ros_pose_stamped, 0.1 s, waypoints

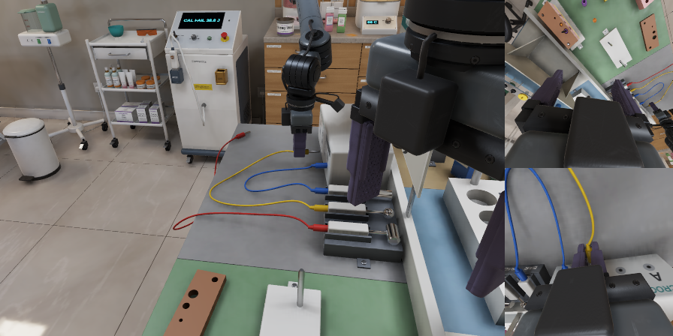R 81 -134 53, 0 0 -100, -54 -84 0, 13. L 388 402 359, 0 0 -100, 0 -100 0, 94. Base. Camera 584 513 540, -41 -73 -55, -86 51 -4
right_pose: {position: {x: 0.0808, y: -0.1339, z: 0.0532}, orientation: {x: 0.959, y: -0.283, z: 0.000, w: 0.002}}
right_gripper: {position: 0.0127}
left_pose: {position: {x: 0.3882, y: 0.4019, z: 0.3594}, orientation: {x: -1.000, y: 0.000, z: 0.001, w: 0.001}}
left_gripper: {position: 0.0940}
base: {forward: 0.0000, left: 0.0000, turn_left: 0.000}

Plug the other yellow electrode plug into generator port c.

right_pose: {position: {x: 0.0787, y: -0.1325, z: 0.0505}, orientation: {x: 0.958, y: -0.287, z: 0.001, w: 0.002}}
right_gripper: {position: 0.0065}
left_pose: {position: {x: 0.3883, y: 0.4018, z: 0.3593}, orientation: {x: -1.000, y: 0.000, z: 0.000, w: 0.000}}
base: {forward: -0.0003, left: 0.0003, turn_left: 0.001}
